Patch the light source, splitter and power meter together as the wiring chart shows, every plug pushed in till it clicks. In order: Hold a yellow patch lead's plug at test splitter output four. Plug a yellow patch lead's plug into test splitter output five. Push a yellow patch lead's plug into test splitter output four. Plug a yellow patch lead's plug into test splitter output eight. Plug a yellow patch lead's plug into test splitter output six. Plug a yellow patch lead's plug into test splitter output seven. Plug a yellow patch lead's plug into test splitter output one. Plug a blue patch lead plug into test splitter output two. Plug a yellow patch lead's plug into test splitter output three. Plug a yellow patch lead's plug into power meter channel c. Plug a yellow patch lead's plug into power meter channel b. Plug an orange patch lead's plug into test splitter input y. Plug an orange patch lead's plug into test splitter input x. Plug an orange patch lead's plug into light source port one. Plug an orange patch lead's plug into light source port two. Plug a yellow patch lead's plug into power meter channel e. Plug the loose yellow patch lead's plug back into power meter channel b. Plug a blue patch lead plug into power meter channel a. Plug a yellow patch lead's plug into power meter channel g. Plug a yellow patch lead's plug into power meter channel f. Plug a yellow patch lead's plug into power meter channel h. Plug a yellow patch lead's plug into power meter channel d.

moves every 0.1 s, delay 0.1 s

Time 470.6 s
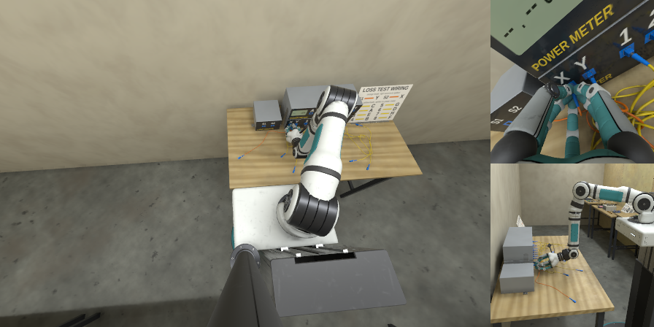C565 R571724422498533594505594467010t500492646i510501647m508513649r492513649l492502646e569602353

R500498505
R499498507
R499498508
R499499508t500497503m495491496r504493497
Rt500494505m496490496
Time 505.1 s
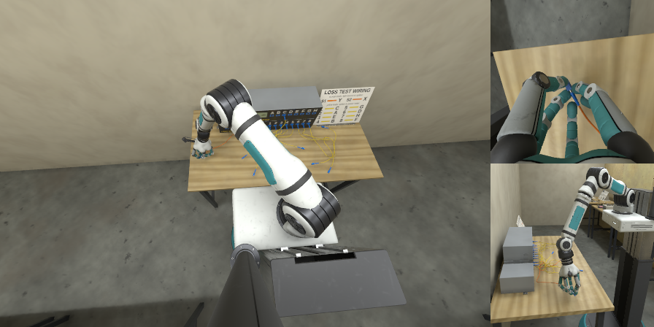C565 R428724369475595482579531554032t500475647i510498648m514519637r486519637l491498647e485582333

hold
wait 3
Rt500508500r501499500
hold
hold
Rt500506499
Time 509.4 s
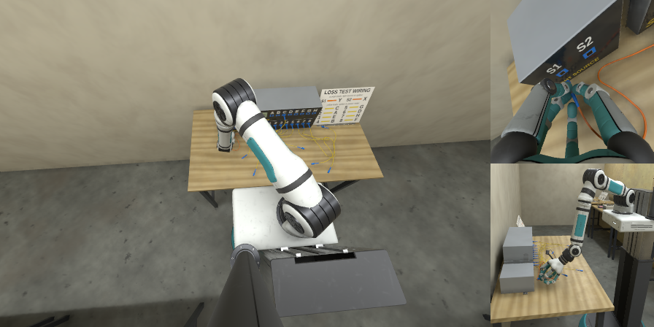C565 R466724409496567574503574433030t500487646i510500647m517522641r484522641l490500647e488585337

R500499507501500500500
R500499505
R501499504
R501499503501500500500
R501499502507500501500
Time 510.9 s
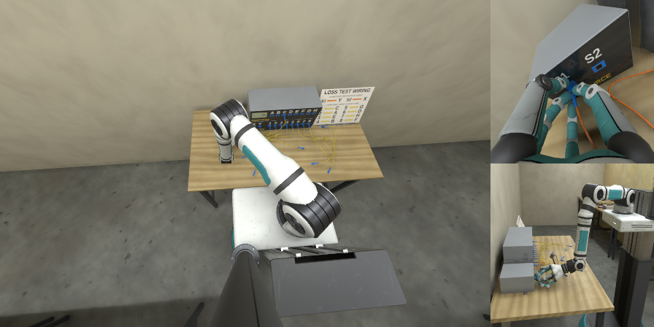C565 R465724414495533594502594467036t500479648i510501647m517522641r484522641l491502646e483604339

Rt500509500
Rt500509499m496495501r504495501
Rm496495501r504495501
Rt500505498m496495500r504495500
Rt500506497m496495500r504495500
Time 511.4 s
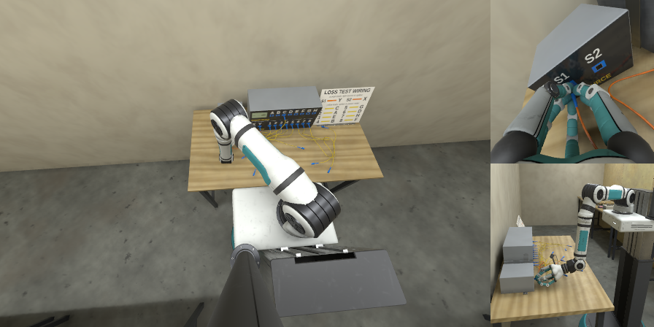C565 R465724414495533594502594467019t500490648i510502647m513517643r488517643l491502646e483604339

Rt500508496m496495500r503495500
hold
hold
Rt500502499m497494500r503494500
Rt500503499
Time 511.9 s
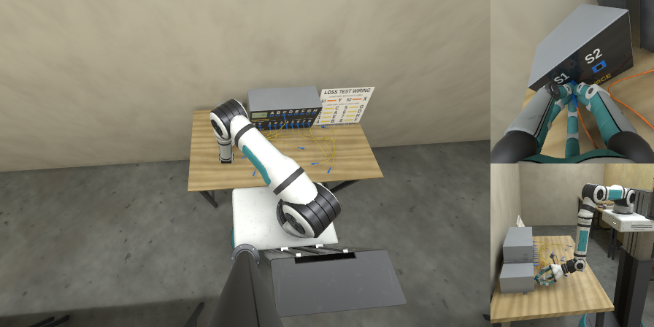C565 R465724415495533594502594467012t500491647i510502647m509514645r491514645l491502646e483604339

Rt500504498m497494500
Rt500507496r503494499
Rt500509494i492499496m497494499r503494499l507499497
R500498505t500510493m497494499r503494499
R500497507
R500497507
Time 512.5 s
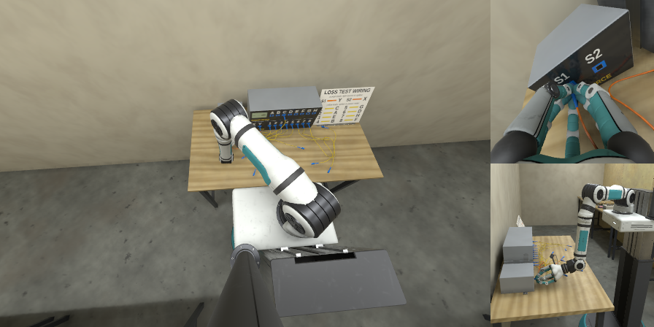C565 R465724415495533594502594467009t500492646i510500647m507512648r493513648l490501647e483604339

R500498507t500498503m497492498r503493498
R500498507m499491498r501493499
Rm500490497r500492499
R500498506t500499502m498488496r503491497
Rt500501500m498488495r503494497l508501496
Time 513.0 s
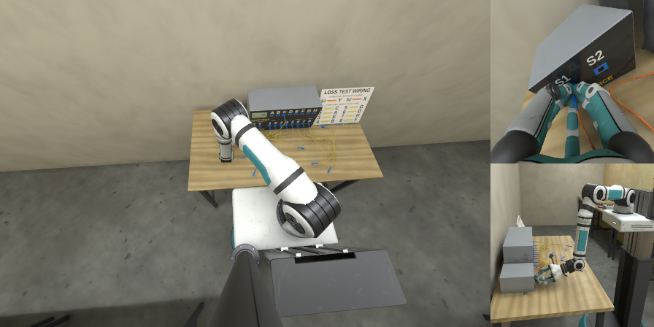C565 R465724416495533594502594467008t500491648i510500647m507511649r493511650l490499647e483604340

Rt500501499r503495497
R500499503t500501498
R501499500t500502496r502495497
Rt500503495
Rt500507494i492502496
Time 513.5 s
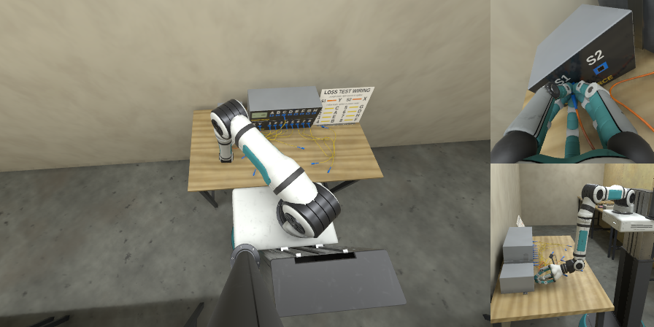C565 R465724416495533594502594467008t500489647i510498647m507509650r493511649l490499647e483604339

R501498500t500509495r502496497
Rt500510497
Rt500503498i506498501m503505501r495505501l494498501
Rt500493499m502506501r495504501
Ri505496501m502506500r495504500l494496501
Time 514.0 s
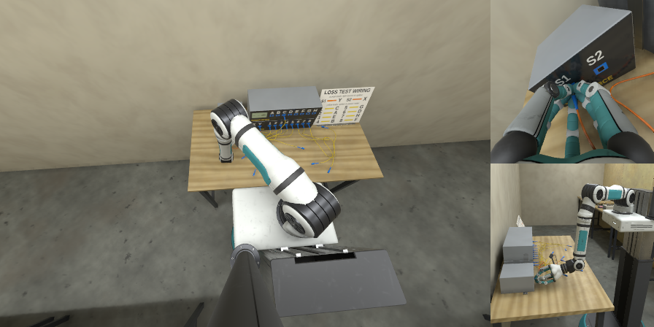C565 R465724416495533594501594467010t500492645i513498648m509512650r492513649l488499648e483604339

Rt500492498i506497500m503506500r496505500l494497500
Rt500493501i506497500m504505500r496505500l494497500
Rt500496502i505499500m505505500r496505500l496498499
Ri501499499m505505500r496505500l499499499
Rt500499502i499500499m504505499r497505499
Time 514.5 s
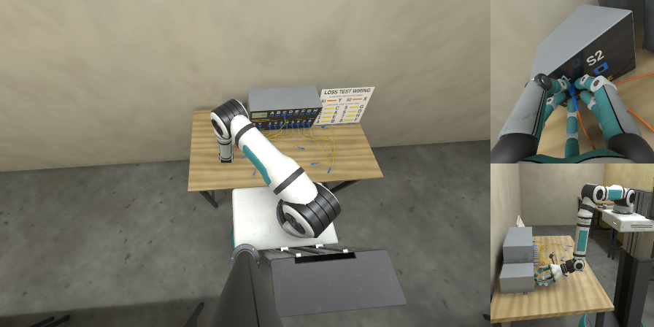C565 R465724416495533594502594467028t500481645i520494648m514519650r485519649l480495647e483604339

Rt500498502m504505499r497505499
Rt500497502m504505499r497505499
Rt500496502m504505499r496505499
Rt500495502m504505499
Rm502502498
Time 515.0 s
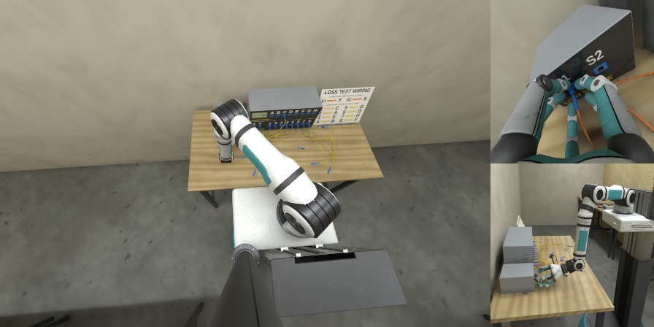C565 R465724415495533594502594467040t500482646i519494647m519526648r481526647l481494647e483604339

R501499500t500494502
R502501495t500494502
R502502491
R501501492t500499500
Rt500503499
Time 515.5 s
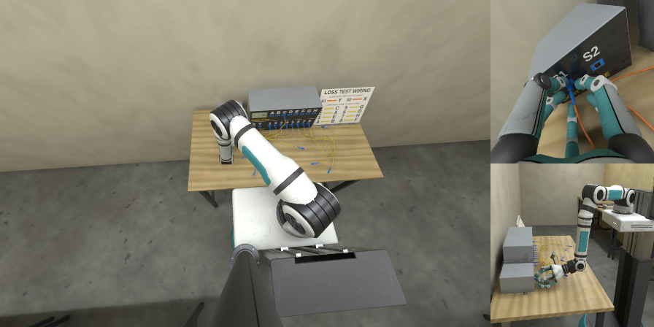C565 R466725413495533594501594467046t500476648i519494647m520528646r479528647l481494647e482604338

hold
Rt500503499l500499500
hold
R501499500
R501499501
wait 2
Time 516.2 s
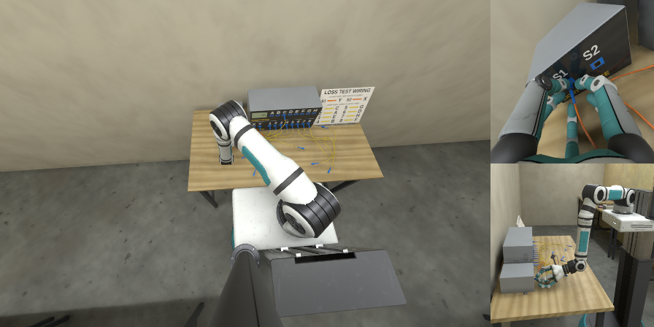C565 R465725413495533594502594467044t500480647i519494647m521528646r479528647l481494647e482604338

hold
Ri492502498l509503498
Ri491503497
Ri491503497l509503497
Ri491503496l510503496
Ri491503496l510503495
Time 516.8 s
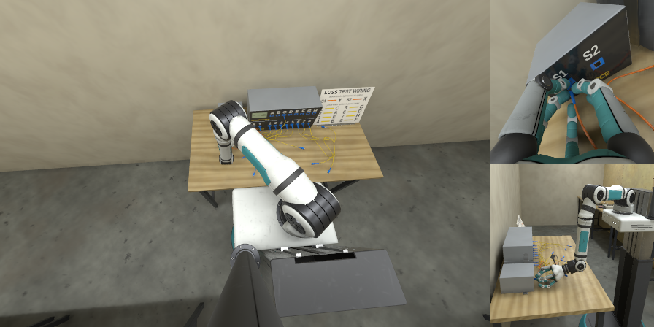C565 R465725413495533594502594467044t500480647i510497644m521528646r479528647l490496645e482605338

Ri491503496l510504494
Ri490502495l511503494
hold
hold
R501498500
R501498501
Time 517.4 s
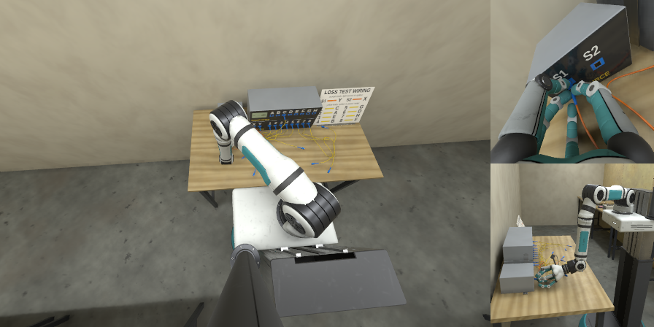C565 R465725413495533594502594467044t500480646i509498645m521528646r479528647l492498645e482604338

R501498501
hold
hold
Rt500509500m496495501r505494500
Rr504495501
Rt500509500m496495501r504495501
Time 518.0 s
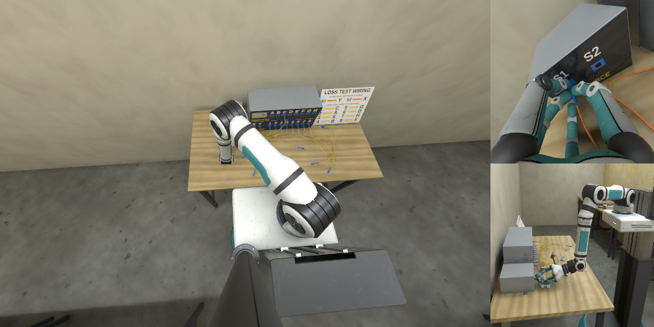C565 R465725414495533594502594467041t500482647i509499644m520527647r480527647l492499644e482604339

Rt500506500m496495501r504495501
Rm496495501r504495501
Rm496495500r504495500
Rt500505498m496495500r504495500
hold
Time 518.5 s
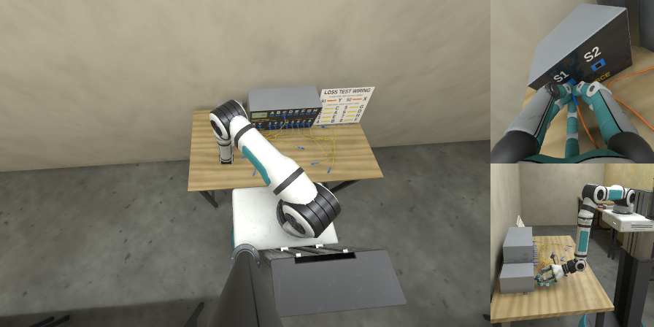C565 R465725414495533594502594467022t500490648i509500644m514519648r486519649l492500644e482604339

hold
R500499503
R500499506
R500499507
R499499508t500500499m496495499r504495499
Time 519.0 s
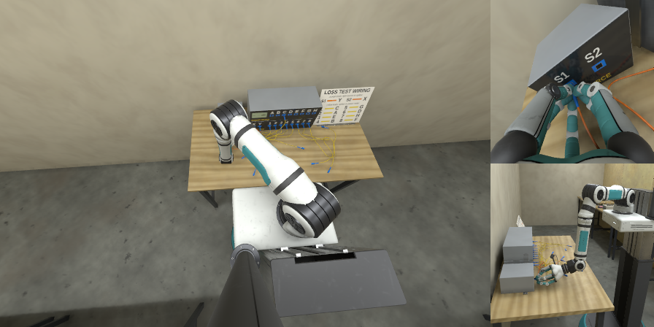C565 R465724415495533594502594467015t500492647i509501644m511516648r489516649l492501644e482604339

R499499508500500500500t500498499l510498495
Ri491497496m497495500r504494499l509497496
Rt500498500m496493498r505492497
R500499507t500499501m495492497
Rt500501502m496493497
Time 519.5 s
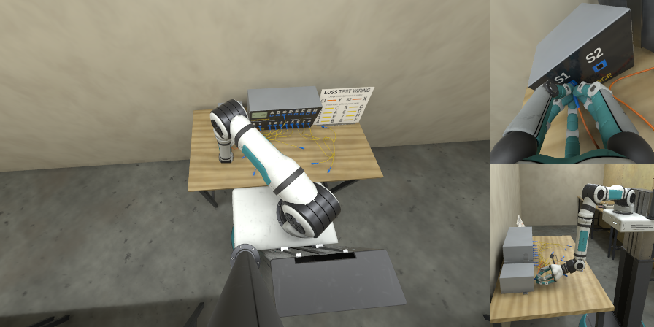C565 R465725415495533594502594467011t500490646i509501644m508513649r492513650l493501643e483604340

R499498509
R499497510
Rt500502498
Rt500503497
Rt500504495
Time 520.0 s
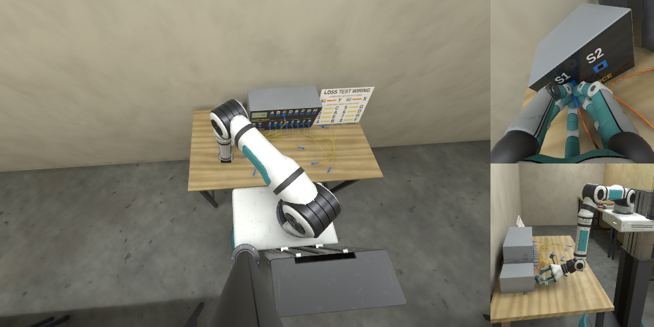C565 R465724416495534594502594466009t500491647i510501644m507512649r492513649l493501643e483604340

Rt500505495
hold
R499498511t500504499
R498498512
R499498512500500504500
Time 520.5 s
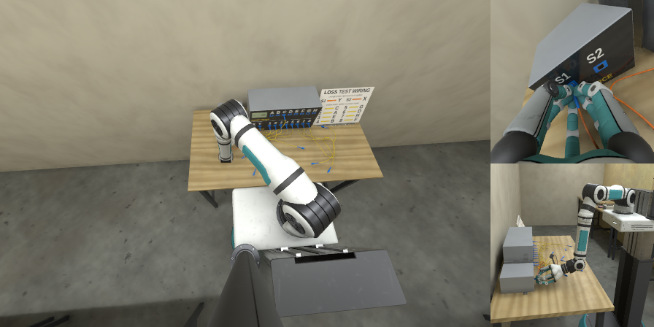C565 R465724416495534594502594466008t500493645i510501644m506512649r492513650l493501643e483604340

R499498512500500506500t500497503m497490495
R499498512501500502500t500497504m497487494
R499498511502500496500t500497504m498486494
R499498511502500493500t500498502m499486494
R499499509501500494500t500499500m498485493
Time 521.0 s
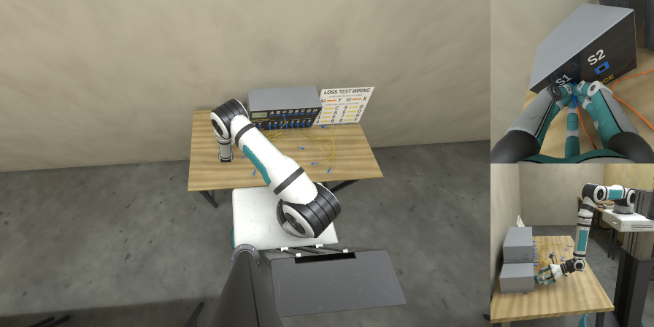C565 R465724416495533594503594467007t500492648i510500644m507510648r492512649l493500643e483604340

R499499509500500499500t500499498m498485492
R499499509500500504500
R499499508500500505500
Rt500503499m495496497
Rt500505499m493495496
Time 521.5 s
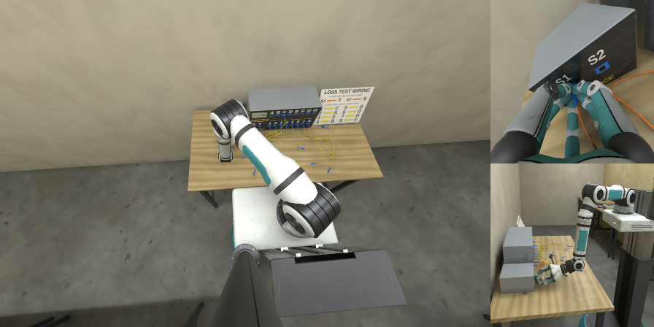C565 R465724417495534594502594466007t500490647i510499644m508508648r493511649l493499643e483604340

Rt500506499m491493494
Rt500506499m491491494
R500499505t500506498m491490493
R501500502t500505497m492489492
R501500499500500500500
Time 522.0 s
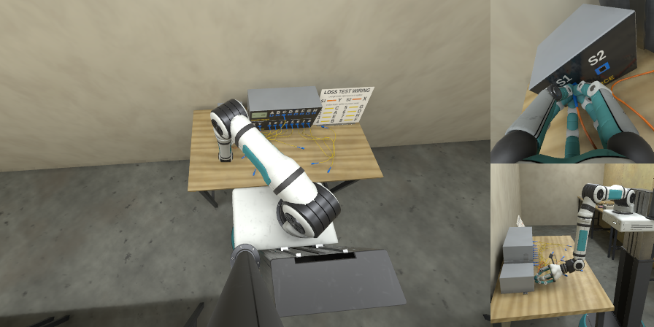C565 R465724416495533594502594467006t500493648i510500644m506510649r492512649l493500644e483604340

R502500497
Rt500501499m498495498
Rt500501497m497493496
R501499498t500503496m496491495
R501499498t500505495m494489493l509501495
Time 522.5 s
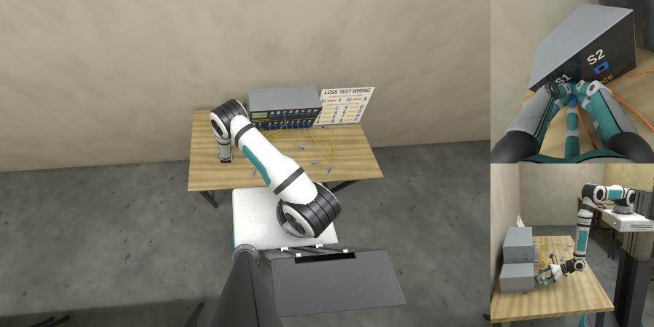C565 R465724415495533594502594467007t500490647i510498645m507509648r493511649l493498644e483604339

Rt500506495i491502495m493488492
Rt500507497m492489492
Rt500493498i506498500m504505501r496505501l494498501
hold
Rt500492498i506498500r496505500l494498500
Rt500495502i506498500m504505500r496505500l494498500
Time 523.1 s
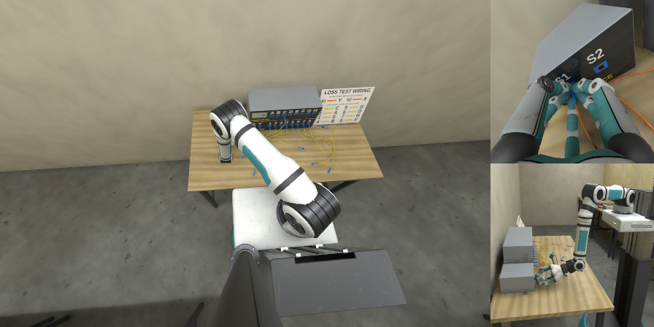C565 R465724415495534594502594467015t500485643i514496644m509511648r490514649l489496645e483604339

Rt500497503i507497501m503506500r496505500l494498500
Rt500499503m503506500r496505500l492497502
Ri504498502m503506500r496505500
Ri501499501m504505500r496505500
Rm504505499r496505499
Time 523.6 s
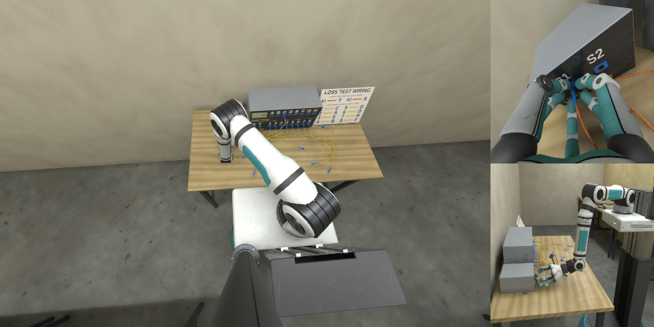C565 R465724415495534594502594467029t500482646i521493646m514519648r485521649l480493646e483604339

Rm504505499r496505499
Rm504505499r497505499
Rm503505499r497505499
Rm504506499r496505499
R502495493m504506500r497504499
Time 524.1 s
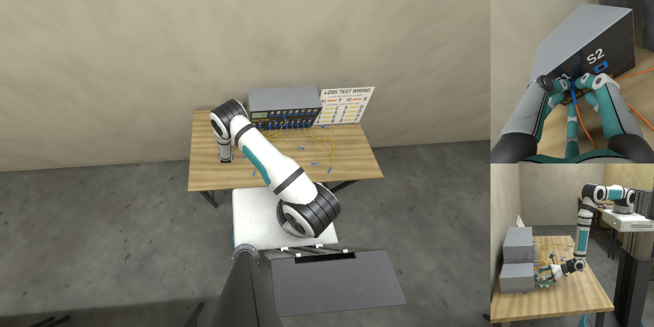C565 R465724415495534594502594467041t500482647i521493646m519526647r480528647l479493646e483604339

R502488483
R502483476
R503481474
R503485480
R502493490
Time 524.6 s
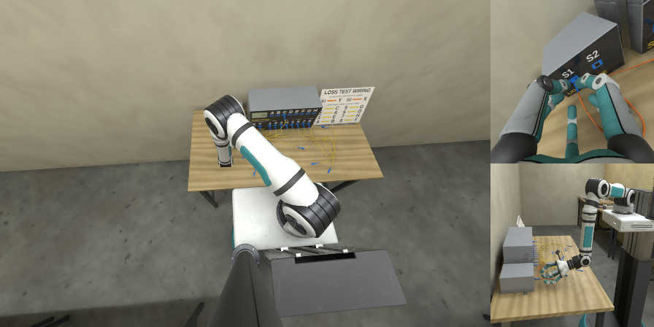C565 R466717405495534594502594466048t500482647i521493646m522531647r477531646l479493646e480596335

hold
hold
hold
R507494488498500498500t500480498i561480502m501502496r499502496l439480502
R513489474495501496500t500481492i592470483m499499492r501499492l408470483
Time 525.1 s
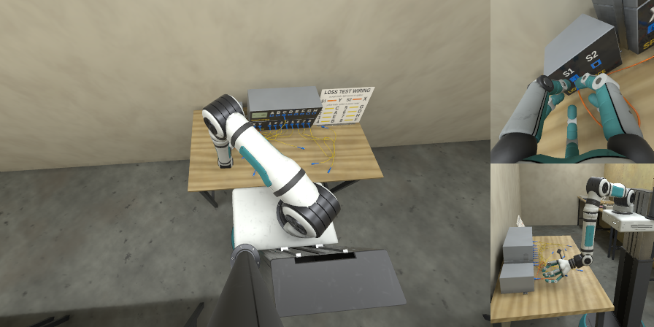C565 R466717403495534594502594466048t500481647i523492647m523531647r477531646l477492647e479595334

R519484461492505494500t500490488m497496489r503496489
R523482454489510493500t500501489m495494490r505493490
R525481450488512494500t500507494m495493494r506492494
R527481451488513495500t500507497i504499496m494492497r506492497
R534483455489515495500t500505499m496495499r504495499
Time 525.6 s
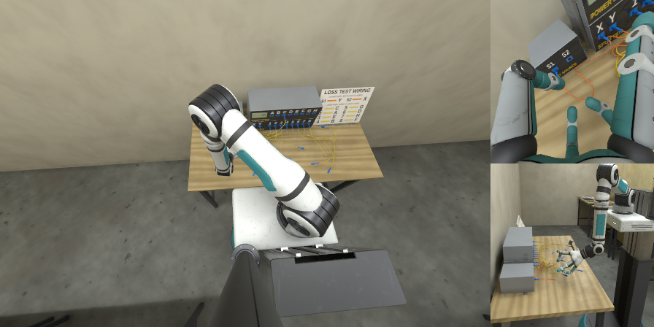C565 R477708381511550586506586449043t500471633i611464631m517524633r483523633l389464631e477578323

R541487462489518497500t500504500m497495500r503496500
R548492472489523499500t500505500m497496500r503496500l499500499
R552496482490527501500t500506500
R551499488491529503500t500504498i503499497m498497498r502498498
R549499490492529505500t500501500m499499500r501499500
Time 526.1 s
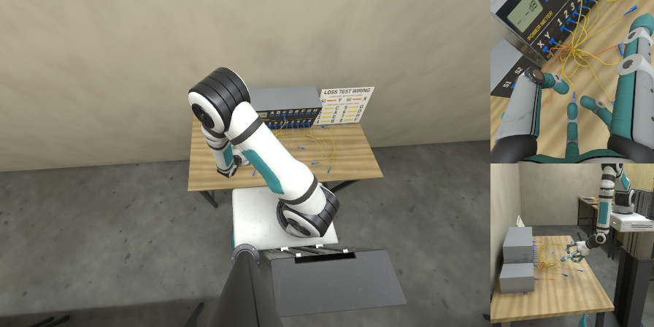C565 R502704364542564564484575435026t500479633i609464632m512517633r488517633l389464631e482563317

R547499491493529506500t500501500m499499500r500499500
R545499491494529507500t500503498i501500499m498497498r502497498l501500500
R542499492496529508500t500501500i503499498m501500500r500500501l498499498
R540499492497529508500m501501501l496499496
R539499492498528508500i504499496r499501501l496499496
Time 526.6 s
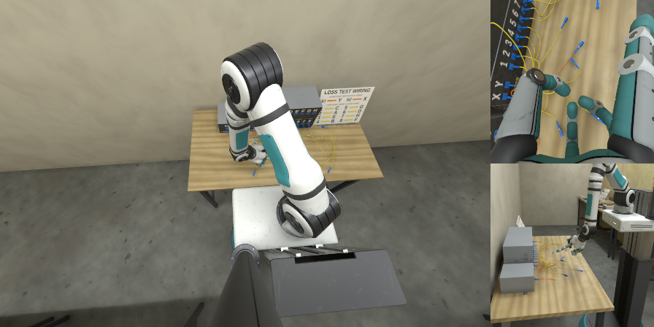C565 R526704358558576529442563448022t500481631i610464632m511515632r489515632l390464632e498556325

R538498493499528508500t500499501
R538499493499528509500l497499497
R537500494500528509500
R535504497502528508500
R533508503503528508500
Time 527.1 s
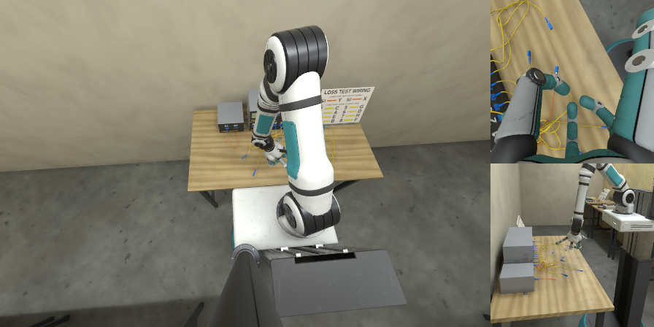C565 R545705354551586498415550487024t500480633i613464629m512516633r488516632l389464631e518552331

R531514509504527509500
R529519516505527509500
R527524521506526509500
R525527524506523508500
R522525521505515505500
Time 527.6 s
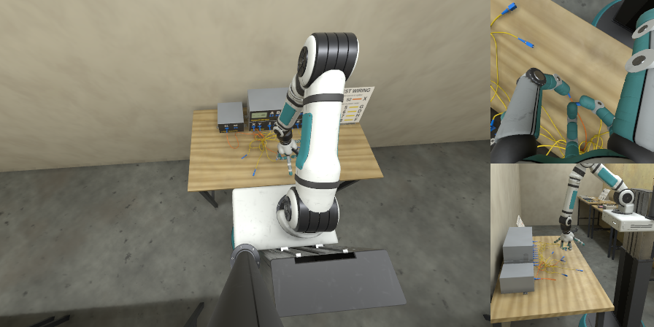C565 R560715361531594485413535536024t500480633i613464629m512516633r488516632l388464630e538558340

R517519517503508501500
R509510509
hold
hold
hold
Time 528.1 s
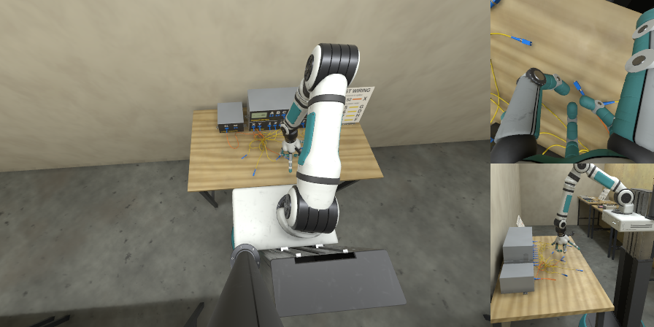C565 R566723368527595485417531546024t500480633i613464629m512516633r488516632l388464630e546566345

R496497496500493499500
R493494493499486498500
R490492490499479497500
R489492488499473497500
R488493488498470497500
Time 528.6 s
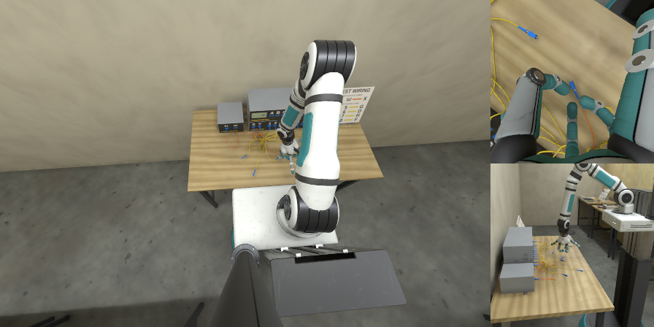C565 R563720365533594491409535524024t500480633i613464629m512516633r488516632l388464630e542564344

R487494491498470498500
R485497494499470499500
R484501498499470500500
R485505503499470502500
R487508507499471503500
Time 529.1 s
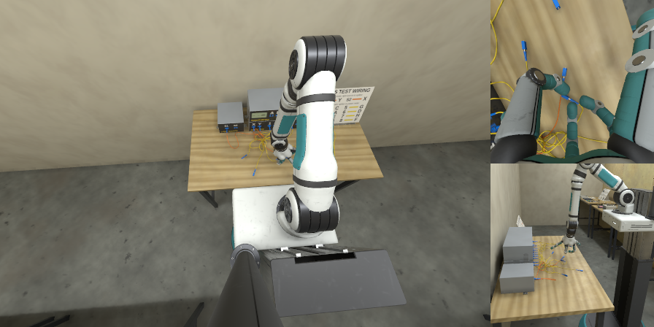C565 R555719363536593509412537471024t500480633i613464629m512516633r488516632l388464630e534560341

R488509509500473504500
R489509510500475504500
R491508509500481503500
R492507508500487502500
R496504505500493502500
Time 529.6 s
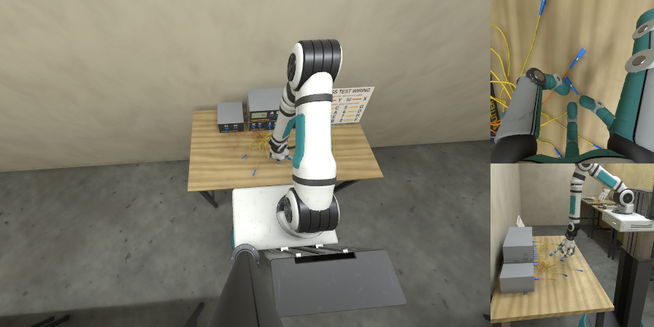C565 R548724368524595521431531435024t500480633i613464629m512516633r488516632l388464630e534563343

hold
hold
hold
R500508499
R500517499
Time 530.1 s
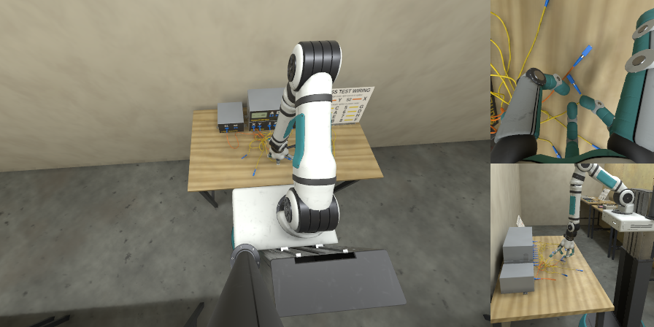C565 R547725369521595522433531432024t500480633i613464629m512516633r488516632l388464630e534564344

R501521499501501500500
R501519499
R500515499
R501510499500500500500
R501505499
